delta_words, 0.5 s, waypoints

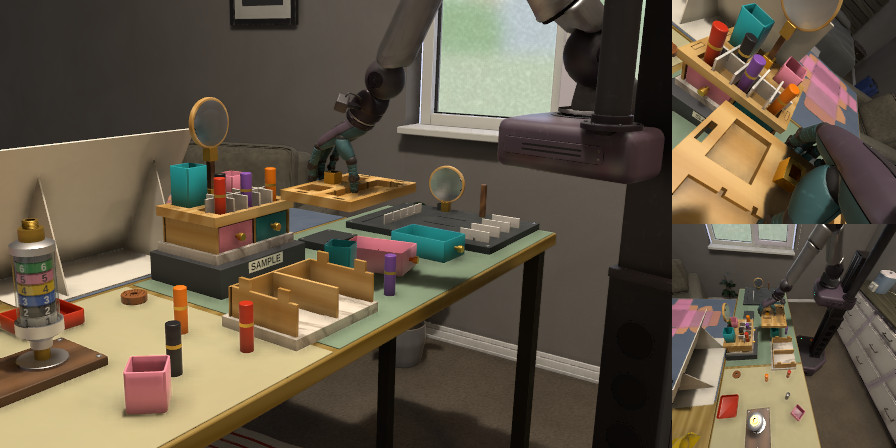R -1 274 1434, 4 100 -1, -80 3 60, 82, tips 15 0 124, 21 96 125, 4 96 125, -12 96 122, -27 92 108. Base. Camera 452, 0 24 97, 100 -1 0

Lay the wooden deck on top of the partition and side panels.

R left 46 down 14 near 132 tipright 1 close 15t499535497i500480501m501490500r501494501l500501500 B500500500
